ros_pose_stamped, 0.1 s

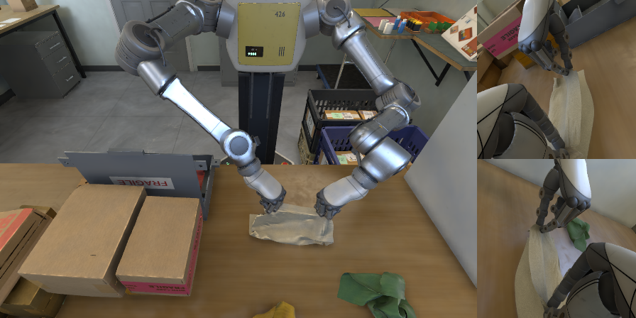R 665 1 69, 1 1 -100, 59 81 1, 0, tips 17 43 133, 18 58 134, 7 48 68, -11 47 60. L 681 163 69, 0 -1 -100, -36 93 -1, 0, tips 17 -43 133, 18 -58 134, 7 -48 68, -11 -47 60. Base. Camera 1099 -71 682, -72 -3 -69, -3 100 -1
right_pose: {position: {x: 0.6652, y: 0.0015, z: 0.0686}, orientation: {x: 0.308, y: 0.951, z: 0.004, w: 0.002}}
right_gripper: {position: 0.0000}
right_thumb: {thumb_x: 0.0174, thumb_y: 0.0431, thumb_z: 0.1329}
right_index: {index_x: 0.0183, index_y: 0.0580, index_z: 0.1342}
right_middle: {middle_x: 0.0072, middle_y: 0.0484, middle_z: 0.0681}
right_ring: {ring_x: -0.0109, ring_y: 0.0466, ring_z: 0.0603}
left_pose: {position: {x: 0.6810, y: 0.1635, z: 0.0687}, orientation: {x: 0.181, y: -0.983, z: 0.004, w: 0.002}}
left_gripper: {position: 0.0000}
left_thumb: {thumb_x: 0.0174, thumb_y: -0.0427, thumb_z: 0.1329}
left_index: {index_x: 0.0178, index_y: -0.0584, index_z: 0.1340}
left_middle: {middle_x: 0.0071, middle_y: -0.0483, middle_z: 0.0681}
left_ring: {ring_x: -0.0109, ring_y: -0.0467, ring_z: 0.0600}
base: {forward: 0.0000, left: 0.0000, turn_left: 0.000}

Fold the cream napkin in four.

right_pose: {position: {x: 0.6692, y: 0.0028, z: 0.0926}, orientation: {x: 0.308, y: 0.951, z: 0.003, w: 0.001}}
right_thumb: {thumb_x: 0.0174, thumb_y: 0.0540, thumb_z: 0.1294}
right_index: {index_x: 0.0195, index_y: 0.0475, index_z: 0.1301}
right_middle: {middle_x: 0.0071, middle_y: 0.0479, middle_z: 0.0685}
right_ring: {ring_x: -0.0109, ring_y: 0.0466, ring_z: 0.0602}
left_pose: {position: {x: 0.6848, y: 0.1676, z: 0.0924}, orientation: {x: 0.182, y: -0.983, z: 0.004, w: 0.002}}
left_thumb: {thumb_x: 0.0183, thumb_y: -0.0536, thumb_z: 0.1299}
left_index: {index_x: 0.0193, index_y: -0.0496, index_z: 0.1308}
left_middle: {middle_x: 0.0071, middle_y: -0.0478, middle_z: 0.0685}
left_ring: {ring_x: -0.0115, ring_y: -0.0461, ring_z: 0.0607}
base: {forward: 0.0000, left: 0.0001, turn_left: 0.000}
